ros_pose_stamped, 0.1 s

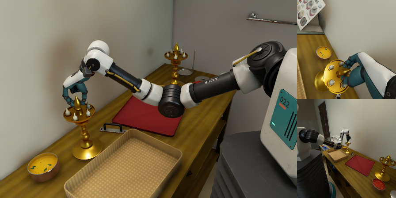R 611 -415 253, 0 0 -100, 99 -14 0, 23, tips 15 28 124, 24 65 125, 7 65 125, -9 40 60, -21 39 54. Base. Camera 420 342 728, -10 -84 -54, -99 13 -2
pose: {position: {x: 0.6108, y: -0.4149, z: 0.2532}, orientation: {x: 0.754, y: 0.657, z: 0.001, w: 0.001}}
gripper: {position: 0.0225}
thumb: {thumb_x: 0.0151, thumb_y: 0.0276, thumb_z: 0.1243}
index: {index_x: 0.0240, index_y: 0.0649, index_z: 0.1252}
middle: {middle_x: 0.0068, middle_y: 0.0654, middle_z: 0.1251}
ring: {ring_x: -0.0094, ring_y: 0.0404, ring_z: 0.0601}
little: {little_x: -0.0206, little_y: 0.0393, little_z: 0.0545}
base: {forward: 0.0000, left: 0.0000, turn_left: 0.000}

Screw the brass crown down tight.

pose: {position: {x: 0.6108, y: -0.4156, z: 0.2524}, orientation: {x: 0.906, y: 0.424, z: 0.001, w: 0.000}}
gripper: {position: 0.0073}
thumb: {thumb_x: 0.0180, thumb_y: 0.0497, thumb_z: 0.1173}
index: {index_x: 0.0218, index_y: 0.0552, index_z: 0.1223}
middle: {middle_x: 0.0057, middle_y: 0.0547, middle_z: 0.1211}
ring: {ring_x: -0.0104, ring_y: 0.0404, ring_z: 0.0577}
little: {little_x: -0.0205, little_y: 0.0393, little_z: 0.0529}
base: {forward: 0.0000, left: -0.0001, turn_left: 0.000}
